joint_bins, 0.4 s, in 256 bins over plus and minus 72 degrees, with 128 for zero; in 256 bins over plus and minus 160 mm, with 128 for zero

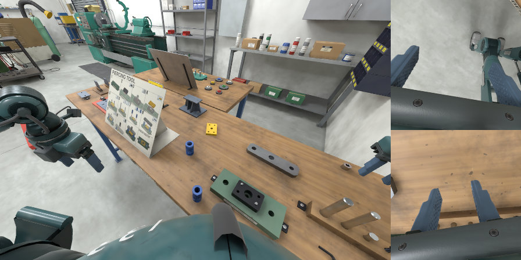R joints 46 79 -37 98 -96 100 -144, 402 -474 119, 0 1 -100, -36 -93 -1, 42. L joints 102 101 -95 134 -87 97 -146, 272 389 134, 0 0 -100, 0 -100 0, 97. Torso joints 420. Base. Head 10 42. Camera 112 15 475, 73 13 -66, 18 -98 0

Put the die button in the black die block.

145 100 122 82 104 130 122 97 128 128 128 128 128 128 128 225 128 128 128 128 128 128
